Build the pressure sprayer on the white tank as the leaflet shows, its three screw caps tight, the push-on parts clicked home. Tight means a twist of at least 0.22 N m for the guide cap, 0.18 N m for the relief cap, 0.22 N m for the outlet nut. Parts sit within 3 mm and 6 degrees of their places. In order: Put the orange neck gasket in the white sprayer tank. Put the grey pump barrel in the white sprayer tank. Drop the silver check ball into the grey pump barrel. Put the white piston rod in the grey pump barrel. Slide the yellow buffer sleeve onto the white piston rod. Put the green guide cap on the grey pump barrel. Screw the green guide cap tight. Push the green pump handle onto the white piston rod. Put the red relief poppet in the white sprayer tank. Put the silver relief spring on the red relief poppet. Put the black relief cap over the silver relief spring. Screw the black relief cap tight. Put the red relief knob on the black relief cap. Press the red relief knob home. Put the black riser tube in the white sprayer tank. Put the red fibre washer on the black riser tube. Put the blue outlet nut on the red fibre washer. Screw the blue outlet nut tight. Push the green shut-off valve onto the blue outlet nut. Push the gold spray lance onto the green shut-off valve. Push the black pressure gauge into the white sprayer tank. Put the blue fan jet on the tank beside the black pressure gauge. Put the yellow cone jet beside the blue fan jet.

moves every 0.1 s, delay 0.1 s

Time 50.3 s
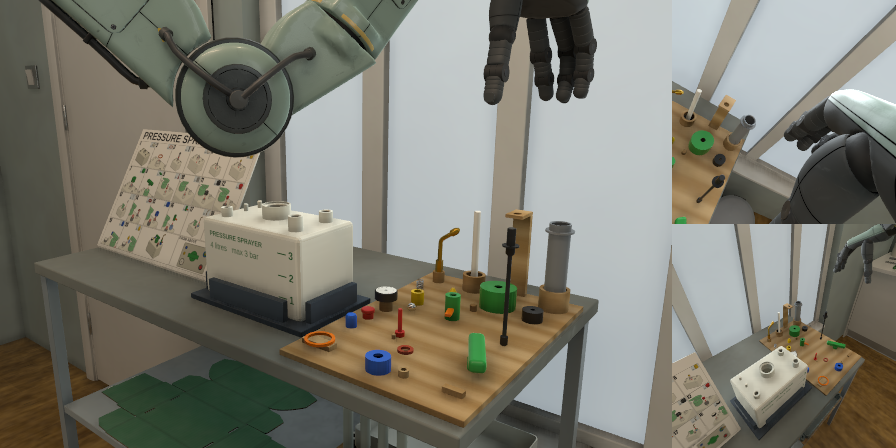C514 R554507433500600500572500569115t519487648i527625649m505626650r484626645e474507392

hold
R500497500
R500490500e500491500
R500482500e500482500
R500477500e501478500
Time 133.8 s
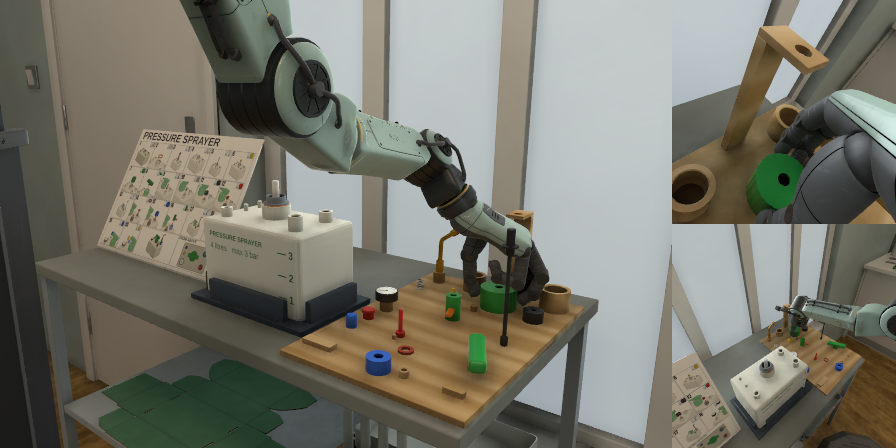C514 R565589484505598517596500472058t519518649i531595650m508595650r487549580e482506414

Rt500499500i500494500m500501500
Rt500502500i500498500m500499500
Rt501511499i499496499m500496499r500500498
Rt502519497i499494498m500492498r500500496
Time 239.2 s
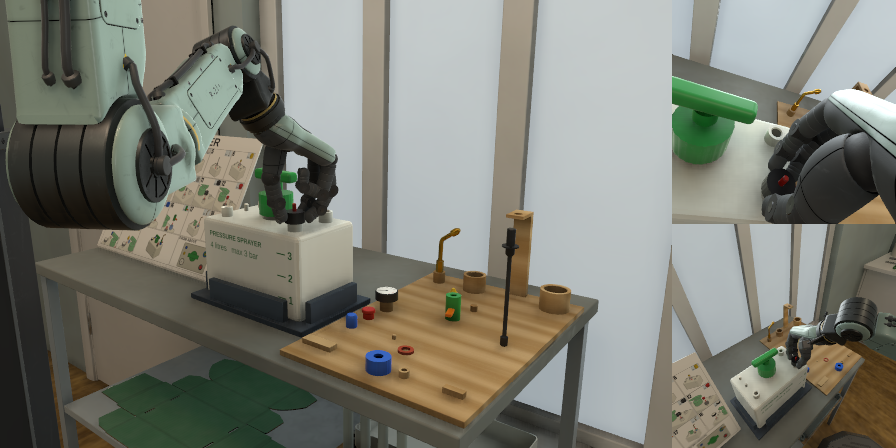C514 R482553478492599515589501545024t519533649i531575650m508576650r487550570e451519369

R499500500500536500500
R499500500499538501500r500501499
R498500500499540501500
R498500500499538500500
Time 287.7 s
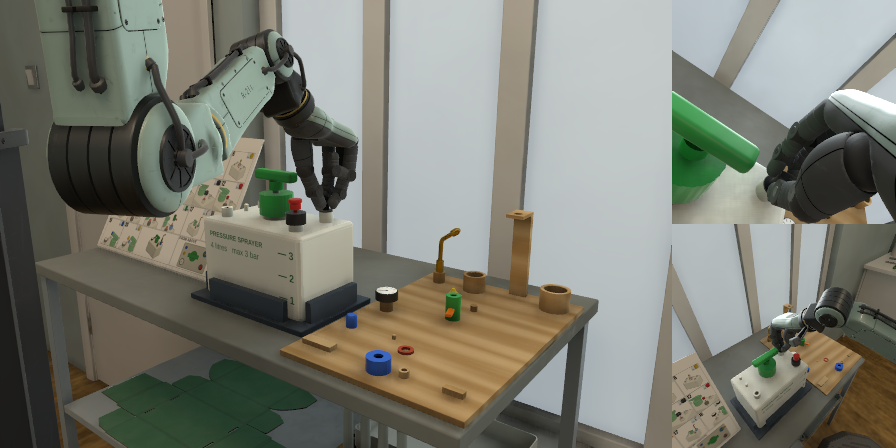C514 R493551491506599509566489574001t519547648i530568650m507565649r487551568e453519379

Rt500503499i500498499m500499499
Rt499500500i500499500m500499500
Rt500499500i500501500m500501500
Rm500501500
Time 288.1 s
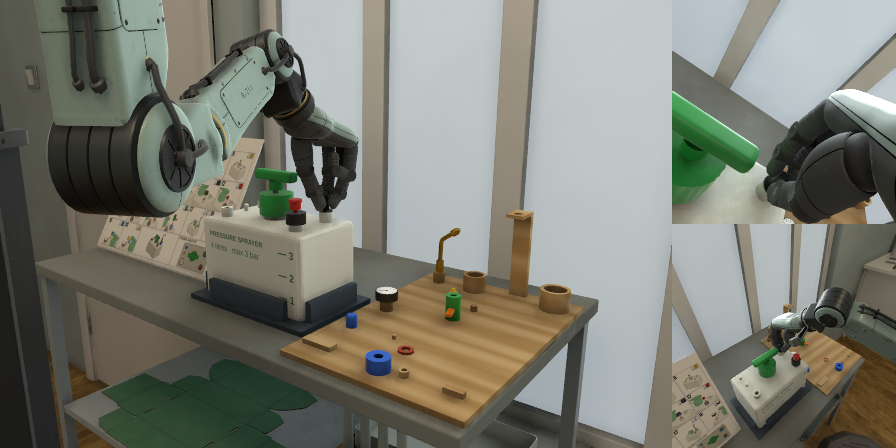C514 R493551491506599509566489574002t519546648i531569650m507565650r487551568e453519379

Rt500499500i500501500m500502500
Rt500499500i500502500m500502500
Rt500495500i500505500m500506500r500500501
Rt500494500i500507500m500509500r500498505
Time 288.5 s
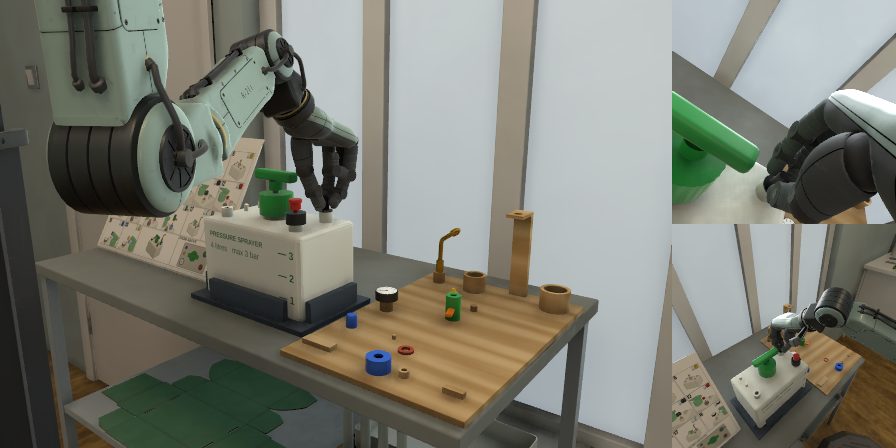C514 R493551491506599509566489574005t519545648i531571650m507567649r487551568e453519379

Ri500504500m500506500r500499506
Rt501497500i500501500r500499507
R500496500i500498500m501500500r500499506
R500488500r500499505
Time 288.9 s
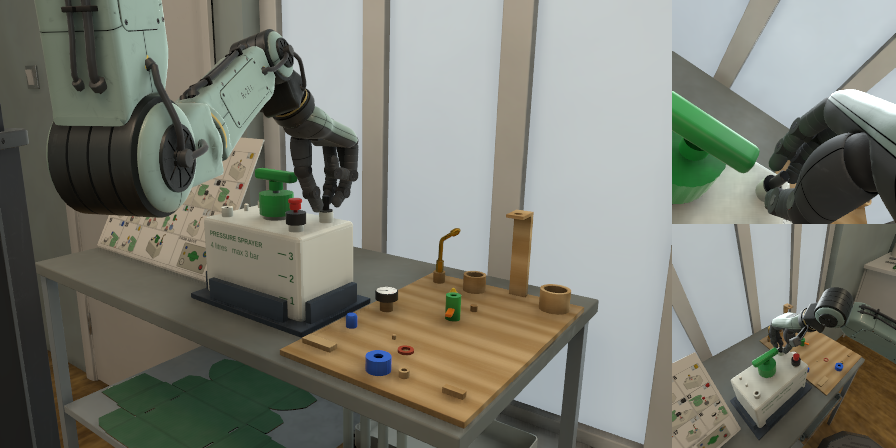C514 R493551491506599509566489574017t519539648i531576650m507574649r487550574e453519379

R500479500r500499503
R500471500
R500470500r500500501
R500476500
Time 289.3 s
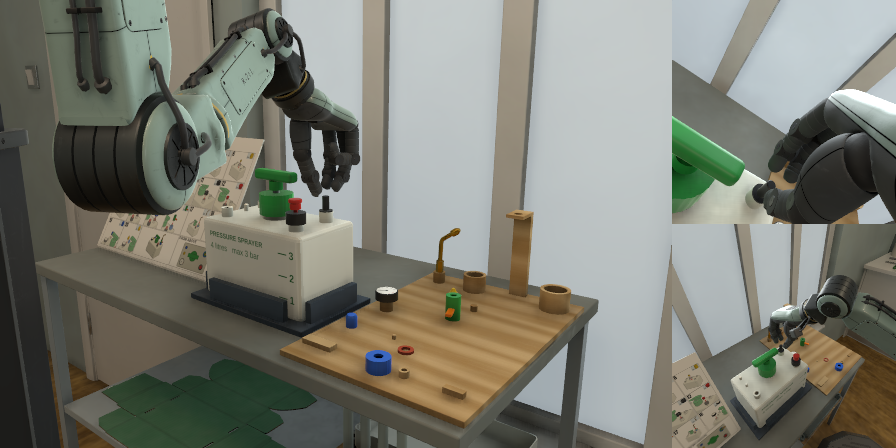C514 R493541491506599510566489574017t520539648i531574650m508574649r487548579e454519383

R500485500
R500493500
hold
hold
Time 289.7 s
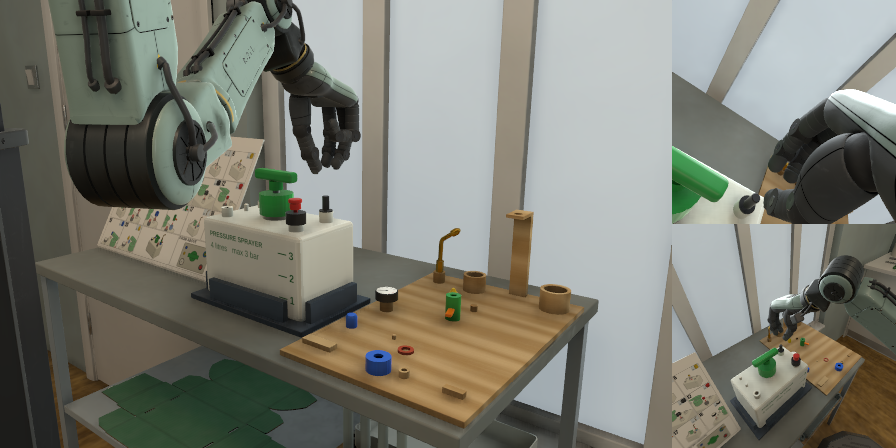C514 R493535491506599509566489574017t520538648i531574650m508574649r487549580e454519385

hold
Rt500494501i500507502m499496498
Rt499479503i497524504m498483483
Rt500462502i496539502m499477461
Rt500458498i492540496m500487452
Rt501469496i493526495m501497463
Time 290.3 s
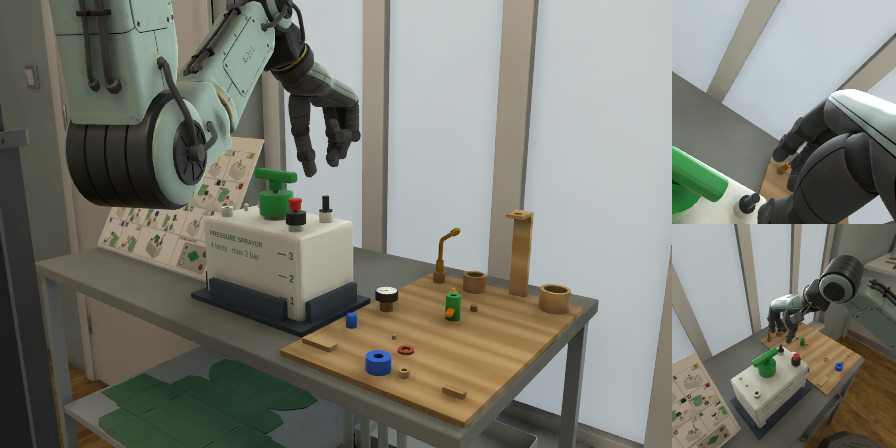C514 R493535491506599509566489574041t519518651i529599654m506556629r487549580e454518385

Ri493512496m501500481
Rm501499492
hold
R501500498500501500500t500501501i500498501
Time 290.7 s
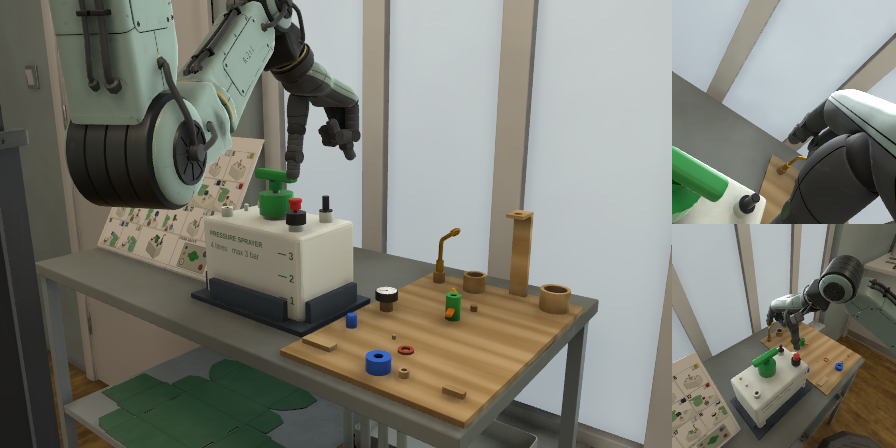C514 R493535491506599509566489574083t520487648i520625648m508552591r487549580e454518385

R505500490500504500500t500505501i500495501
R510500482499507501500t500508501i500492501
R514501476499508501500t500511501i500491501
R515503473499509501500t500510500i500490500
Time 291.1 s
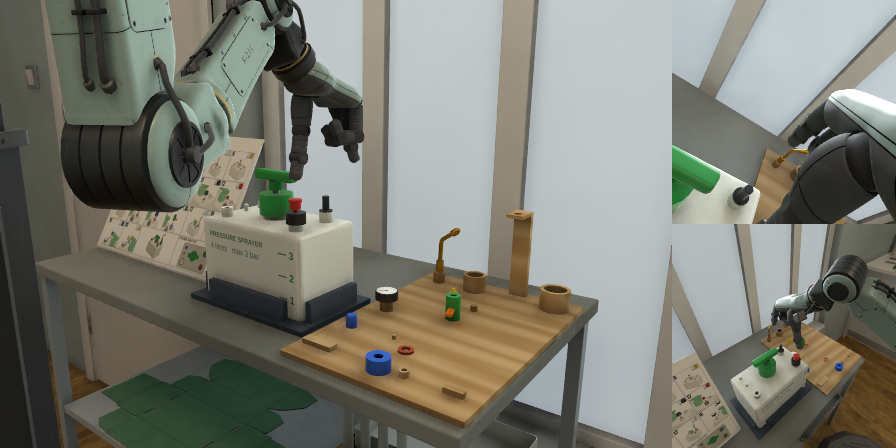C514 R495535487505599509570490571076t520491648i520619650m508552590r487549580e454519383

R515505473499510501500i500490500
R515507474498510501500t500504498i500490500
R514510475498509501500t500503498i500490496
R513514476498509501500t499506500i500489491
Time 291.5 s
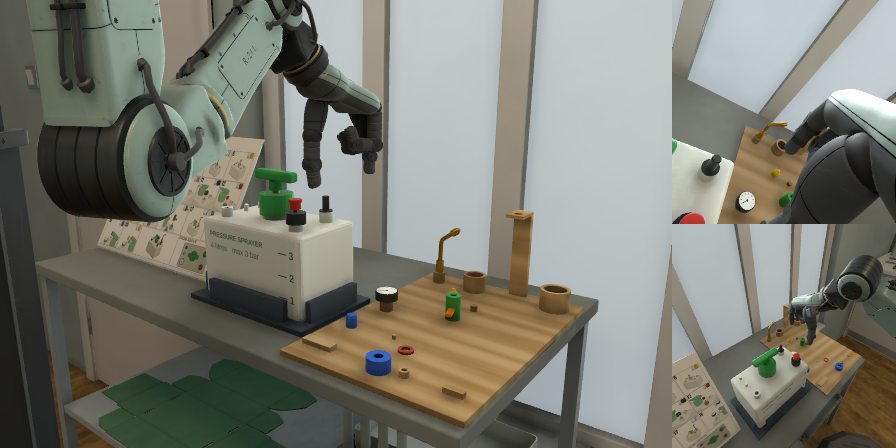C514 R501537475505600506580492560058t520502649i520606650m508552590r487549580e452519376

R513516477499508501500t499508500i501490486
R512519479499507501500t500509495i502491485
R511522481499507500500t501511487i502492490
R509524483499507500500t502511482i502491495
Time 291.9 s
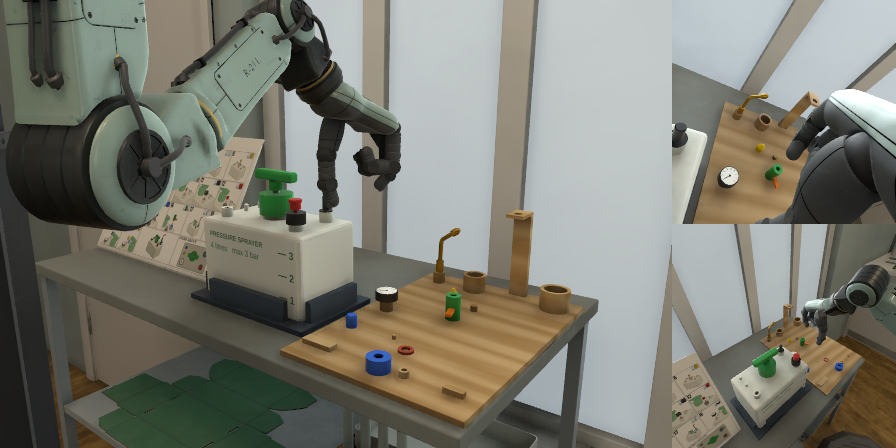C514 R507545465503600504587495550042t520511648i521591635m508552590r487549580e450519369

R508525485499506500500t502509485i501497499
R507527486499505501500t501509492i500497500
R507527487499504501500t500503500i500499500
R507528488499504500500t499499503i500497499m500500498r500500499
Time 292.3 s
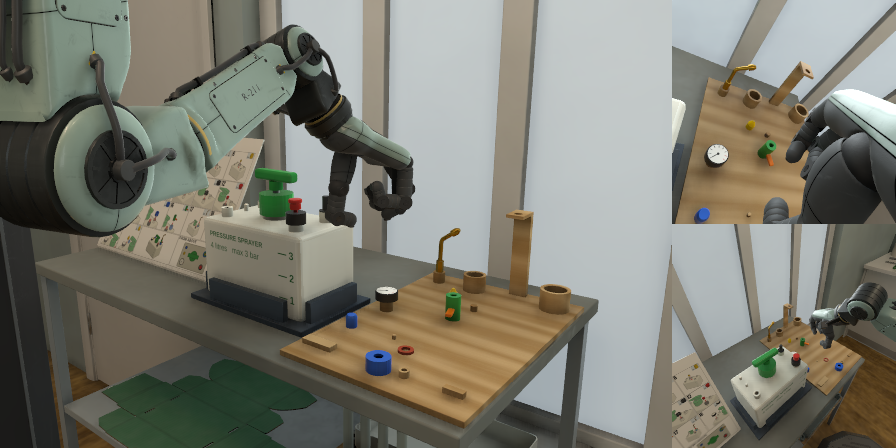C514 R511557457502600502591497541023t522526629i523584630m508552590r487549580e447519363

R507528488500504500500t500497499i500499500m500501500r500499500
R506527488500504500500t501501498
R506527488499505500500t501506498m500500501r500500501
R507528488499505500500t500503499i500499500r500501500
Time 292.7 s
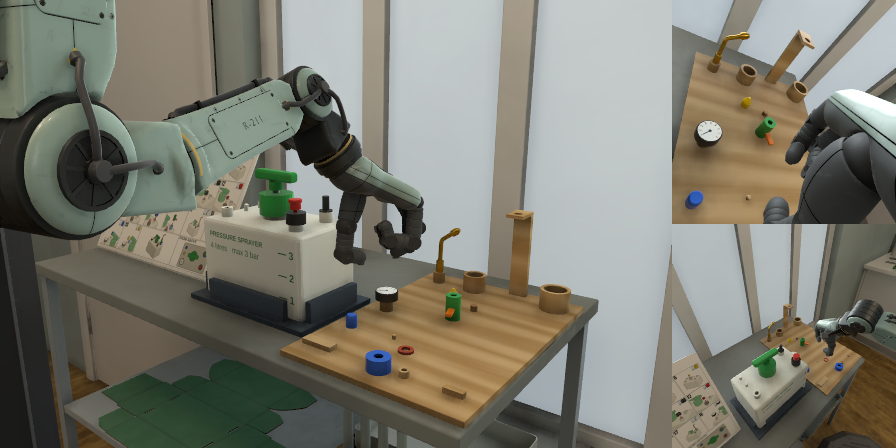C514 R514568453501600502593498536024t522524629i523582630m508553589r487548579e445518361

R507528488500504500500t500504499i500496499m500500497r500501497
R506528488500504500500t500501500i500501500m499500500r499500500
R506527488500504500500t500501500i500499500r500500501
R507527489499504500500t500501500i500502500m500500502
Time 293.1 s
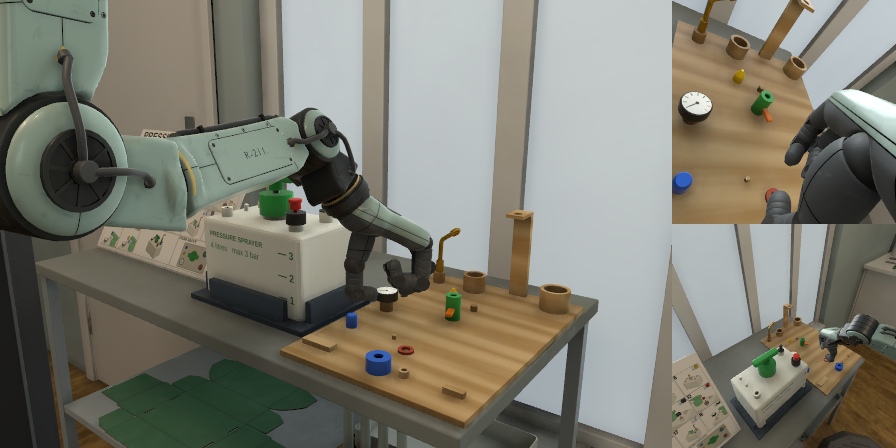C514 R517581447501600501596499529018t522529628i523581630m508553588r486549578e444518360

R506526489499504501500i500501500
R505522491500504501500
R503512495
R501503498
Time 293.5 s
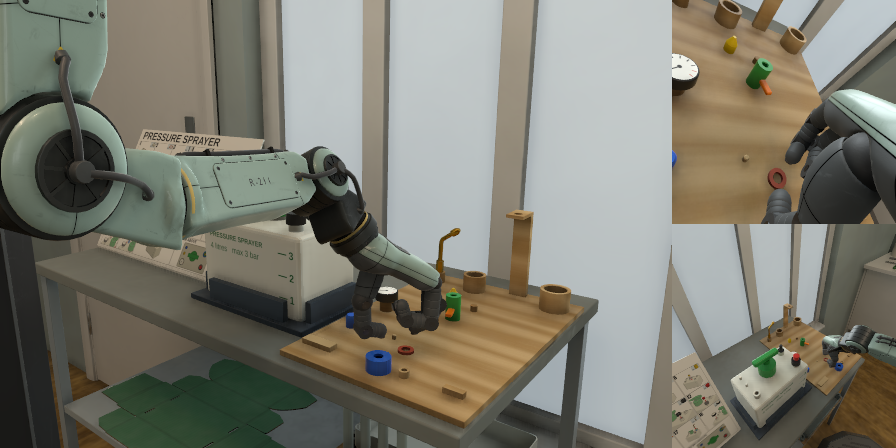C514 R519592443499600500597501524018t522530628i523582630m508553590r487549580e443518361

hold
hold
R506503502
R511508503
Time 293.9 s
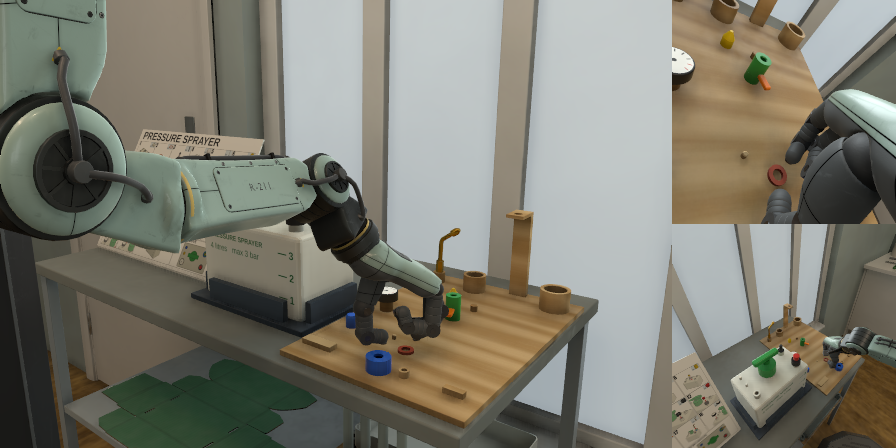C514 R519593442500600500597500523018t522531628i523582630m508553590r487549580e443518361

R509509502
R503509500
R500505500500500499500
hold
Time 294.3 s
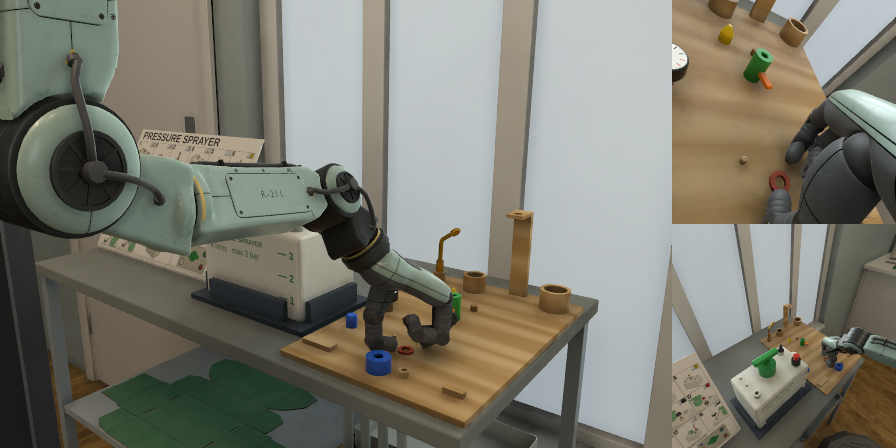C514 R523597443499600500597500523018t522531628i523582630m508553590r487549580e445519364

hold
hold
Rt500501500i500499500
Rt500505500i500496500
